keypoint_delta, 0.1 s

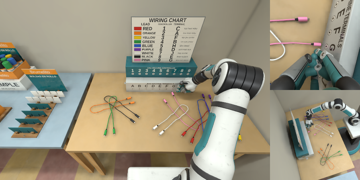R 328 666 652, -43 88 22, 57 7 82, 8, tips 0 24 107, 7 -2 149, -2 3 138, 3 -7 126, 22 9 82. Base. Head 0 45. Camera 1558, 0 71 71, 100 0 0

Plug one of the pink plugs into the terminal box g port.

R493495496496501491516504510t500504492i497503498m512500501r507494489l498497512 B501500501
